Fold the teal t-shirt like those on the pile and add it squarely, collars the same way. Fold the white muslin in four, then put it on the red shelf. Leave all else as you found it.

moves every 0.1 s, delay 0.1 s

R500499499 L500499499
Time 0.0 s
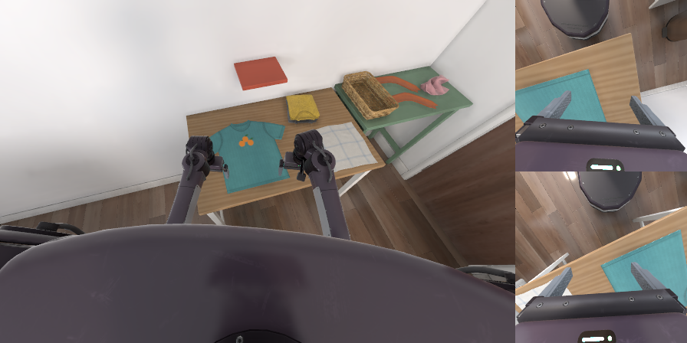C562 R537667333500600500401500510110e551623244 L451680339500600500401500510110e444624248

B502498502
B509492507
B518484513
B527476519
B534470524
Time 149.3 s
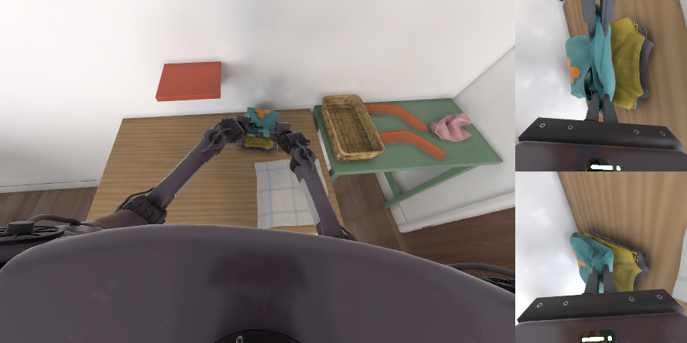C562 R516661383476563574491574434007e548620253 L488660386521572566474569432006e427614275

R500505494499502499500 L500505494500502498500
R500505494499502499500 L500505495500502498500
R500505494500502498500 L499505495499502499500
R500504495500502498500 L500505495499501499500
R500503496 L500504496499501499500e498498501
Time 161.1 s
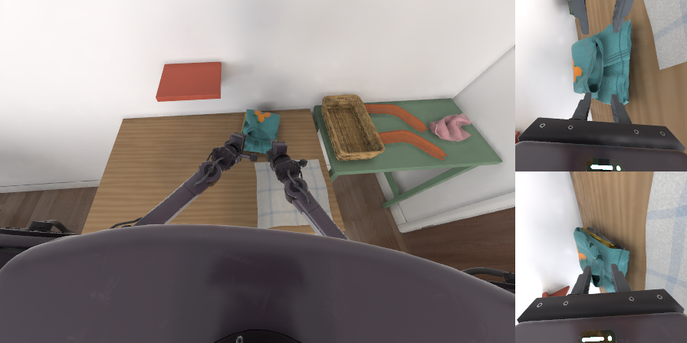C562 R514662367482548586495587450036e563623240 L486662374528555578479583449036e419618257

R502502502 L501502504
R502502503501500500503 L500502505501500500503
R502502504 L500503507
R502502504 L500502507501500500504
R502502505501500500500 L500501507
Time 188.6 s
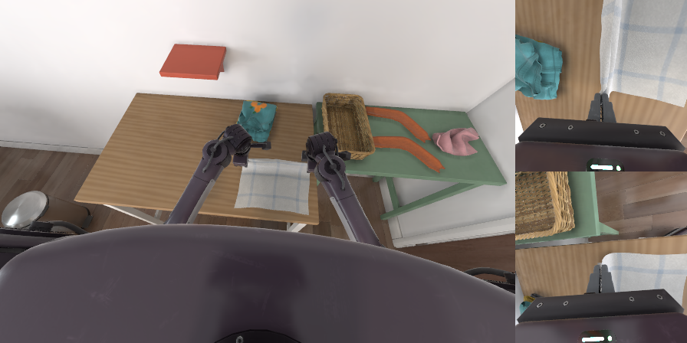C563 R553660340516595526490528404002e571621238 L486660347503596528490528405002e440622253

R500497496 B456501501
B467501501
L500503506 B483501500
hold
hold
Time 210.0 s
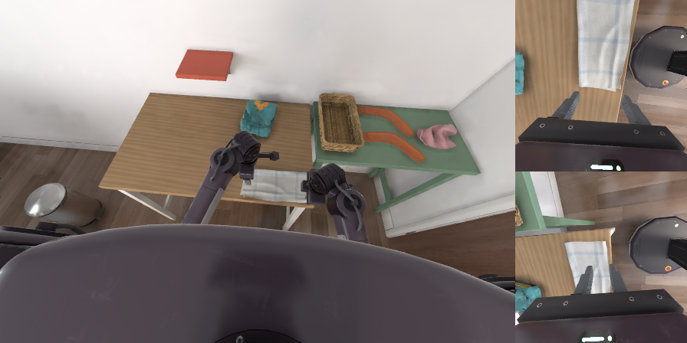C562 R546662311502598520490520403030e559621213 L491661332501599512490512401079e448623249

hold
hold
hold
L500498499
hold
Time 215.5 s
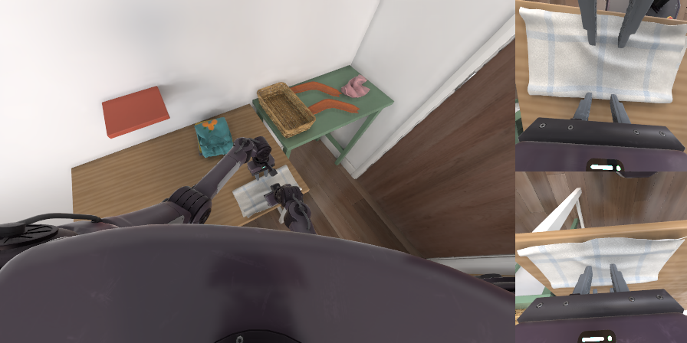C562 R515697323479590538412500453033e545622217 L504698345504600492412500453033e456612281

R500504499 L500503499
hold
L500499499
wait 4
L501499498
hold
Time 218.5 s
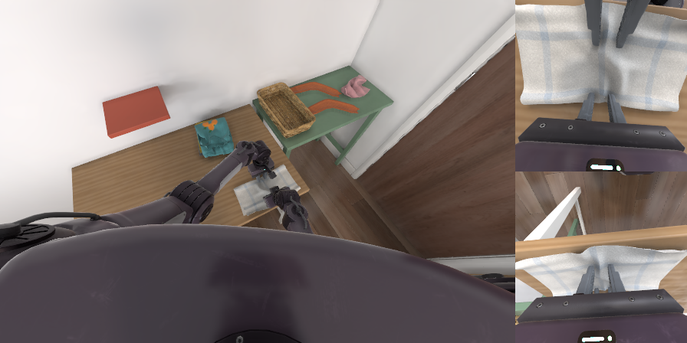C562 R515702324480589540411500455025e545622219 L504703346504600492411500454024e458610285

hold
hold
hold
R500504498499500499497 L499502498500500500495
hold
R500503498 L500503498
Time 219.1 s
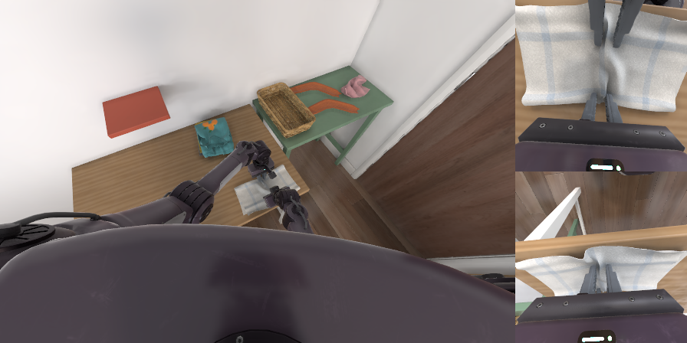C562 R515702324480590540411500455017e544622220 L504703346504600493411500454015e457610284

hold
R500503498500500500495 L499503498500500499496
hold
hold
hold
R501503498499499500494 L500503498499500500494
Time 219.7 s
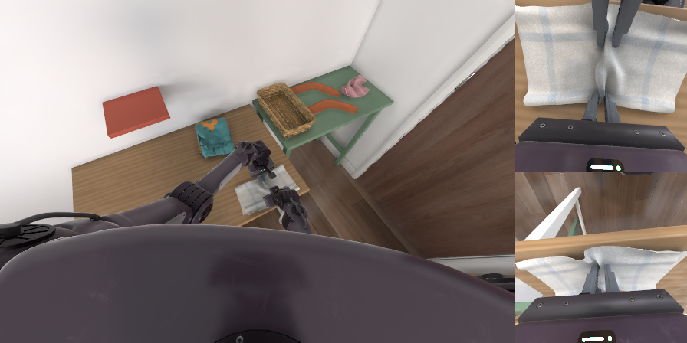C562 R514702324480590540411500455012e545622220 L504703346504600493411500454012e457610284

R501503498499499500494 L500503498499500500494
hold
R500504498 L499502498
hold
hold
R500503498
L500503498
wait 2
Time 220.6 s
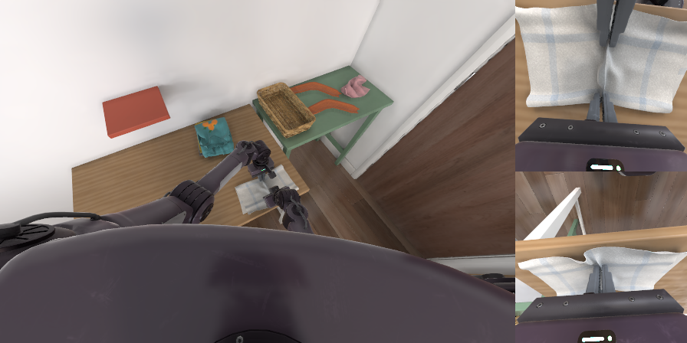C562 R514702324480590539411500454003e545622220 L504703346504600492411500454004e458610285

hold
L499502498
hold
R500504498
L499503498
R501503498
hold
hold
hold
R500504498
hold
hold
R500503498
hold
hold
hold
R500504498
hold
hold
R500503498
hold
hold
R500504498
hold
hold
R500503498
hold
hold
R500504498
hold
hold
R500503498
hold
hold
R500504498
hold
hold
R500503498
hold
hold
R500504498
hold
hold
R500503498
hold
hold
R500504498
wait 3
R500501498 L499500498
R500497498 L499497498
R500492498500501500495 L499491498
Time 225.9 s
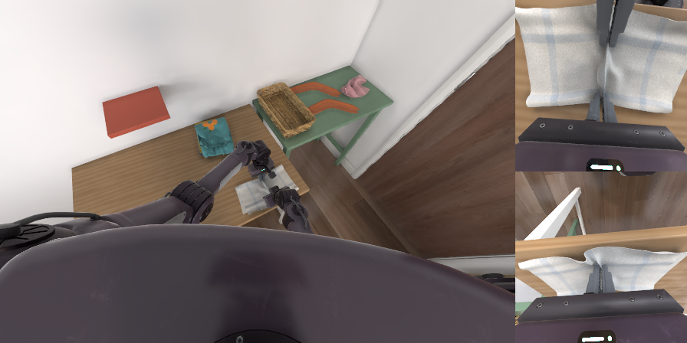C562 R514702324480590539411500454003e545622219 L504703346504600492411500454004e457610284

R500486498500501500500 L500485498501501500500
R500485498 L500484498
R500485499 L499485498500500500500
R500485500 L499485500
R500486500 L500486500
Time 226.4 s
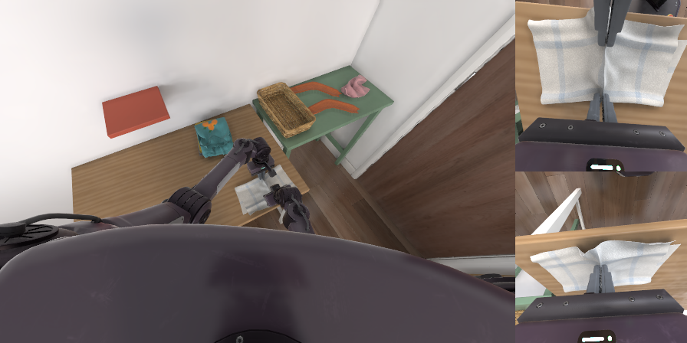C562 R515696323480590539411500455002e545622217 L503697345504600493411500455004e456613280

R500489499 L500489499
R500492498 L500492498
L500495499
R500499499
hold
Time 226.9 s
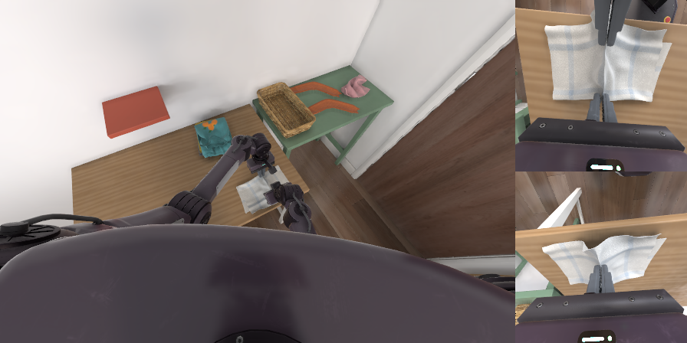C562 R515691323480590539411500455002e546621215 L503692345504600492411500455004e456614279

hold
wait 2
R500499499500500500510
R499500500500500500514
R499500501
R500500501500499499525
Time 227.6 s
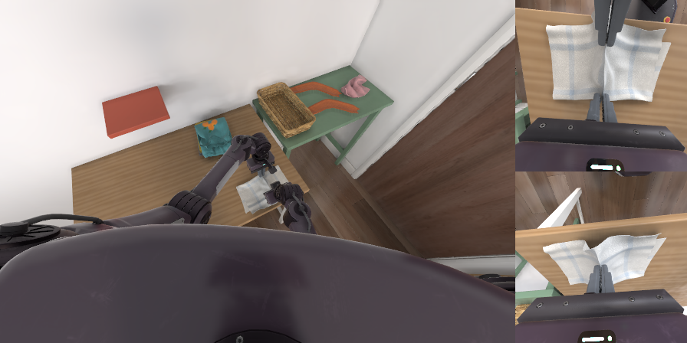C562 R515691324480590539411500455009e545622216 L503692345504600492411500455004e456613279

R500500500
R500501499500500500510
R499503499
R499504499500500500510
R500505499
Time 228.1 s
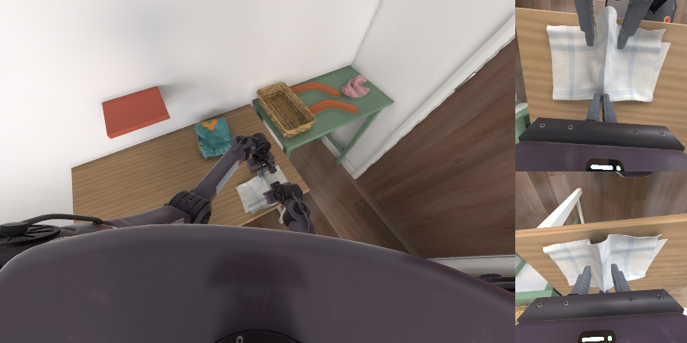C562 R514692324480590539411500454044e546622217 L503692345504600492411500455004e456613279

R500506499500500500504
R500506499
R500507500
R500510499
R500510499
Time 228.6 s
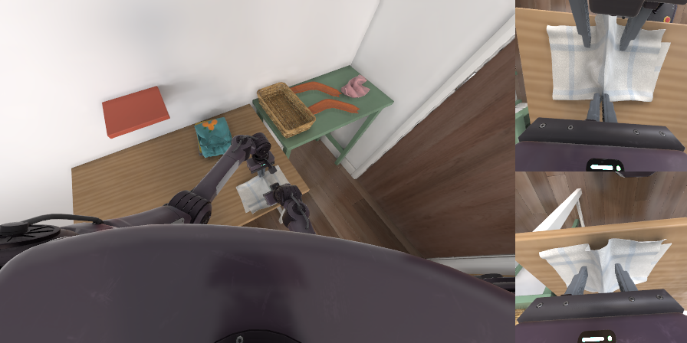C562 R514696324480590538411500454051e545622218 L503692345504600492411500455004e456613279

R500509499
R500507499
hold
hold
R500499499501500500494
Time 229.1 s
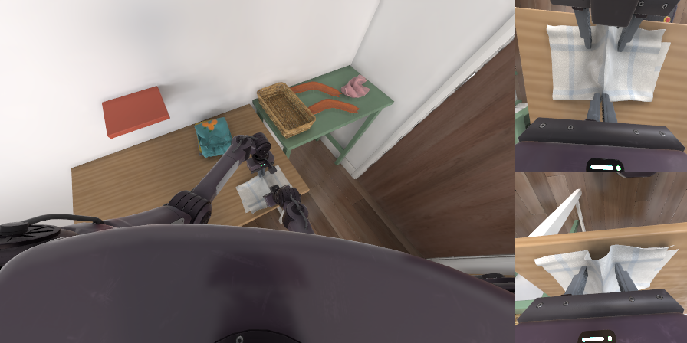C562 R515700324480590538411500454051e545622219 L503692345504600492411500455004e456613279

R500500499
R500500499500500500500
hold
hold
hold
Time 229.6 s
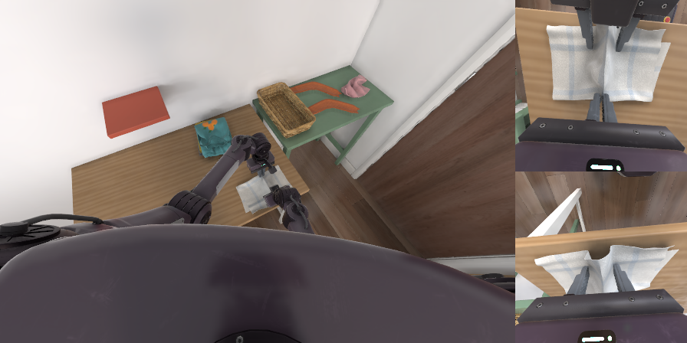C562 R515700324480590539411500454045e545622219 L503692345504600492411500455004e456613279

R500500499500500500492
hold
hold
R499499499500500500492
hold
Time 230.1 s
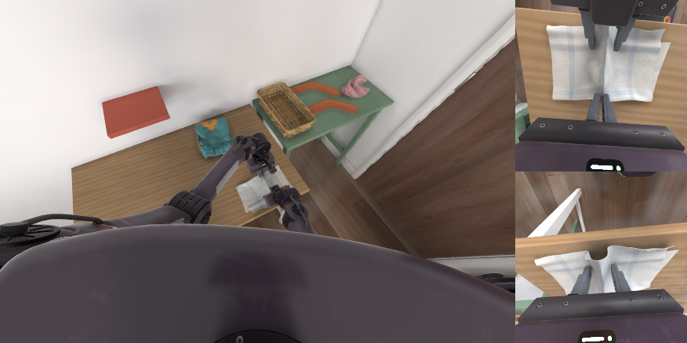C562 R515700324480590539411500454030e545622219 L503692345504600492411500455004e456613279

hold
R500500499500500500490
hold
hold
hold
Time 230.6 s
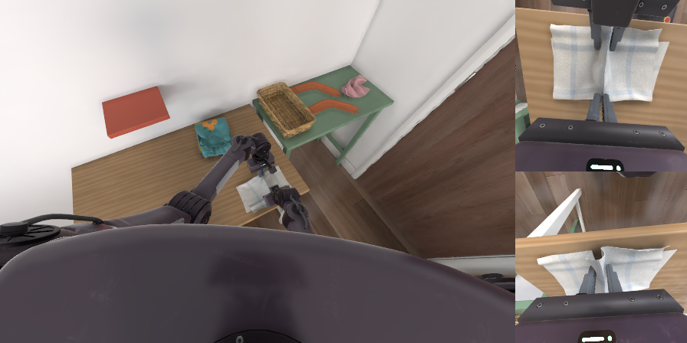C562 R514700324480590539411500454019e545622219 L503692345504600492411500455004e456613279

R500499499500500500491
hold
R500499499500500500497
hold
R500500499500500500505
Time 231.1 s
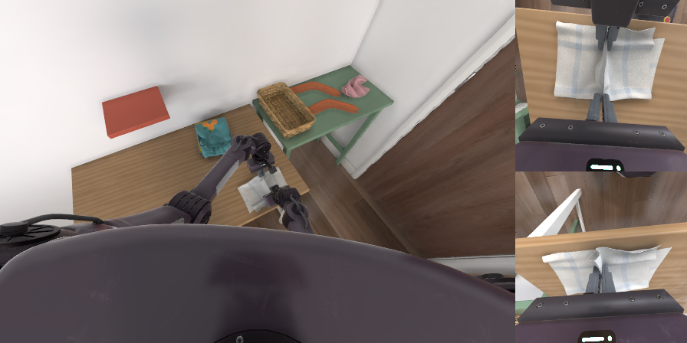C562 R514700324480590538411500454004e545622219 L503692345504600492411500455004e456613279

hold
hold
hold
R500499500501500500495
hold
hold
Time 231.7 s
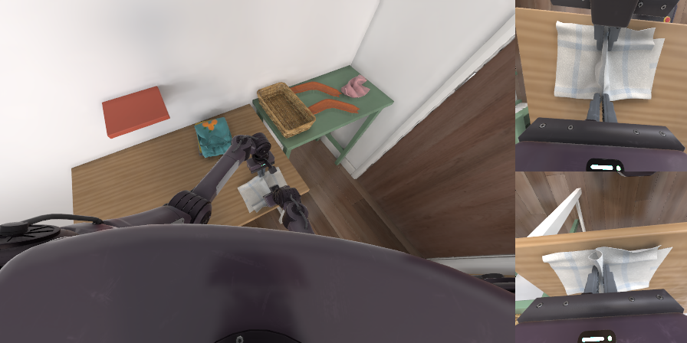C562 R515700324480590539411500454007e545622219 L503692345504600492411500455004e456613279

hold
hold
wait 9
Le499497506
Le497493512
L500499499e496491516
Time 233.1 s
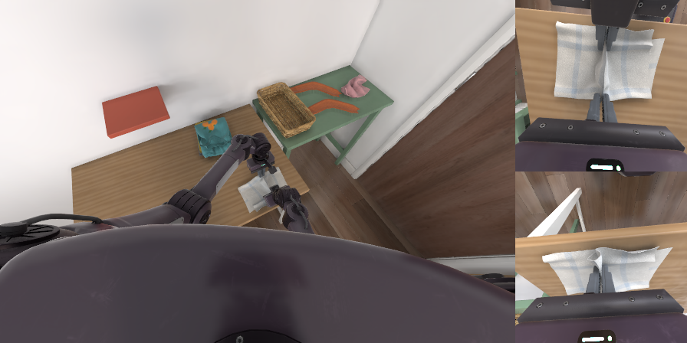C562 R515700324480590539411500454003e545622219 L503692345504600492411500455004e456613279

Le496489518
Le496488519
Le497487519
Le497487518
Le498486517
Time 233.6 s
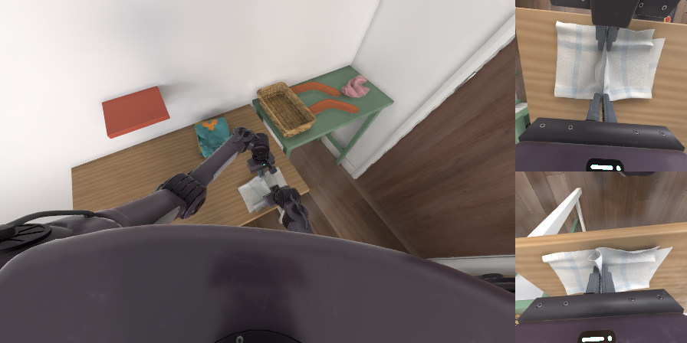C562 R515700324480590539411500454003e545622219 L503692345504600493411500455004e453608288

Le499486516
L500498499e500487515
R500497498 L500496499e501491509
R499494498 L500494500
R499491498 L500491499
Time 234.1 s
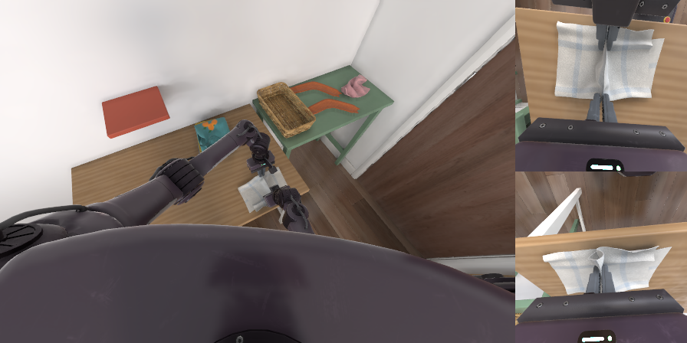C562 R514700324480590539411500454003e545622218 L503691345504600492411500454004e451602295

R500489499 L500489499
R501486500 L500487499
R501484500 L500485499
R500483499 L500484499
R500483499 L499484499
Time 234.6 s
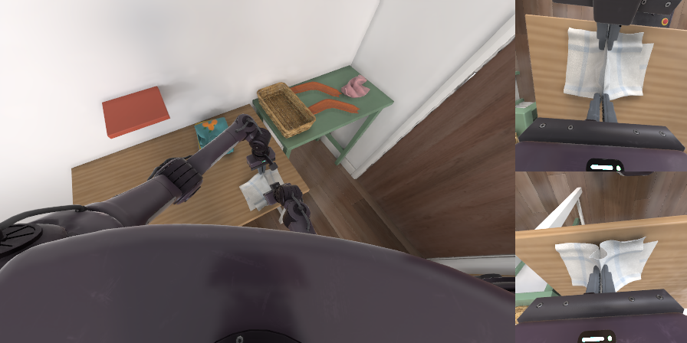C562 R515692324480590539411500455003e546622216 L504684345504600492411500455004e450602295

R500484499 L499484498
R499484499 L500484498
R500485499 L500485499e500494506
R500487500 L503485501501500499500e495484516
R500487500500499500500 L501485501e488473525
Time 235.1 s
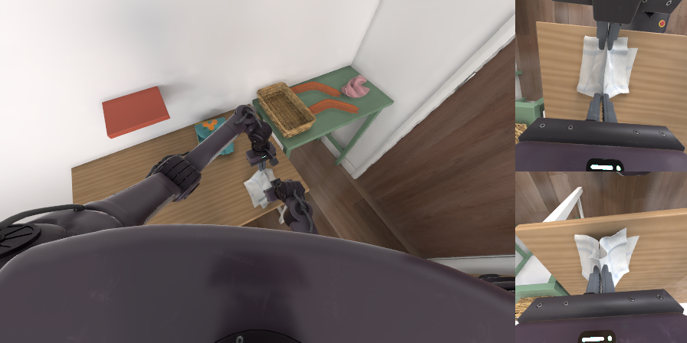C562 R515684324480590539411500455003e547622215 L504676345504600493411501455004e450601296

R500483502500498499500 L497483500500498500500e485469525
R500480503500497499500 L495481500499497499500e486474519
R501479504501496499500 L496480501500497498500e488479514
R501481505501496498500 L497481502501496498500e489484510
R501484506501496498500 L497484503501495498500e491490506
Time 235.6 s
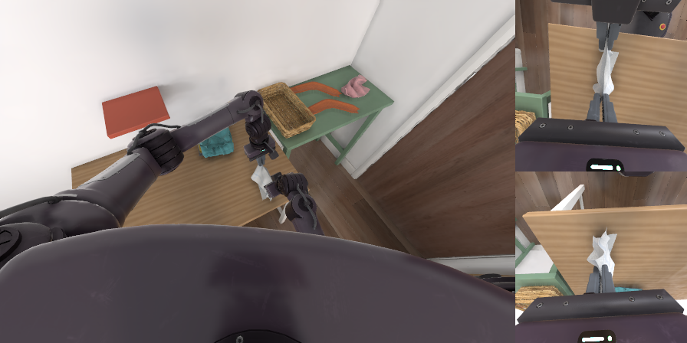C562 R515674325480590539414502450003e548622216 L503667346507600494413503451004e441588307

R501488507502495498500 L497488504501495498500e493494503
R501492509502494498500 L496491506501494498500
R501495513502493498500 L496494508501493498500
R501496517502491498500 L494496511502491497500
R500497520502490497500 L493497515502490497500e494504497
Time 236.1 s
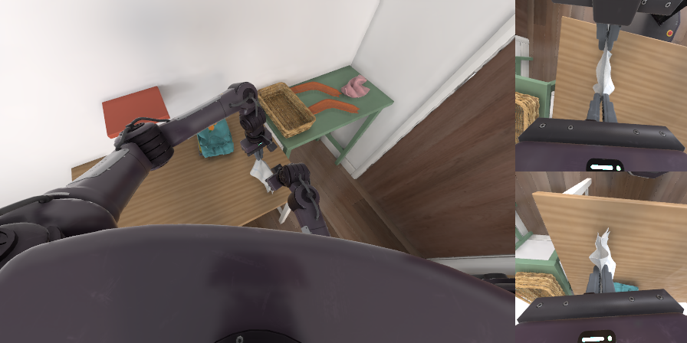C562 R515669332479590539420507440003e549623221 L501661351511599497420507441004e436585308

R500496524502489497500 L493497517503489497500e497508495
R501496527503488497500 L493497518503488497500e499510494
R500497528504487497500 L492498519503487497500e500510494
R500498528504487497500 L492498519503487498500e501509494
R500498528503488498500e499496534 L493498519504488498500e502507495
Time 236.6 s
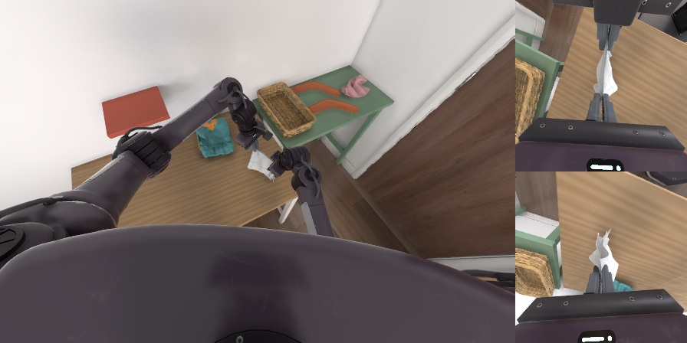C562 R516668346476589538437515424003e545623234 L496660361517598506436515424004e433589305

R500498527503488498500e505496535 L494499517504488498500e501506496
R501498526503488498500e507495533 L495499516503488498500e502506496
R501498524503489499500 L496499515503489498500e503506496
R501498523504490499500 L497499514504490498500e504506496
R500499522504490499500 L497499514504490499500e505506496
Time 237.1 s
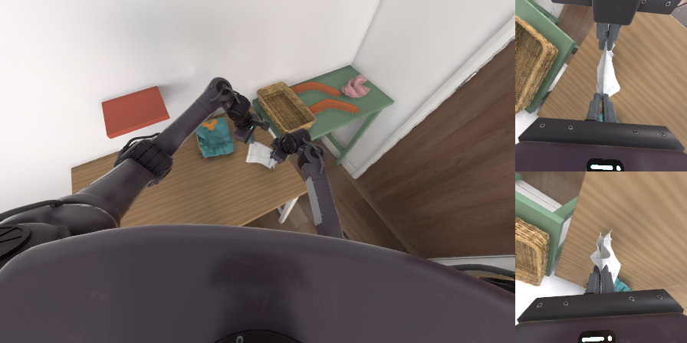C562 R515668362470588537456522413003e546620251 L493660371518597515455522413004e434593302

R501499522503490499500 L498499513504490499500e506506496
R501499523503490499500 L499500513503490499500e507506496
R501500523504491499500 L498500513503490499500e507506496
R502501522504491499500 L498500513504490499500e507506496
R502500521503491499500 L499500513504491499500e507505496
